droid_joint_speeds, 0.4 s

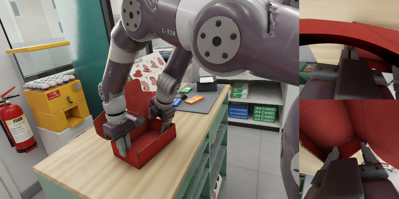R joints -24 57 6 88 -72 20 12, 577 -33 60, 47 -15 -87, 86 -14 49, 72. L joints -4 68 -7 79 0 41 5, 565 160 50, 0 0 -100, 2 -100 0, 11. Torso joints 783. Base. Camera 117 446 432, 66 -65 -37, -73 -67 -14

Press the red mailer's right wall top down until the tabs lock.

[-0.03, 0.09, -0.02, -0.08, 0.10, 0.07, 0.01, 0.24, 0.00, 0.01, 0.00, -0.02, 0.00, 0.01, 0.00, 1.00, 0.000, 0.000, 0.000, 0.000]
